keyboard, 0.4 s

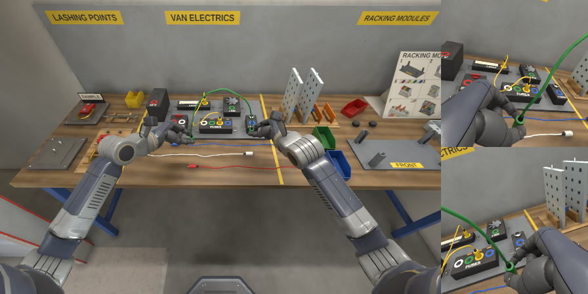R 115 462 481, -67 62 42, 50 -5 87, 3, tips 14 34 124, 15 60 126, 6 45 64, -10 42 57, -22 41 52. L -104 462 445, 77 62 16, 17 4 -98, 3, tips 16 -34 125, 15 -59 127, 7 -45 64, -10 -43 57, -22 -41 52. Base. Head 0 49. Camera 613, 0 75 66, 100 0 0

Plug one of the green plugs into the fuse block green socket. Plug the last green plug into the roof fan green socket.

R> s1 x3 L> s1 x3 B 3 0 0.0
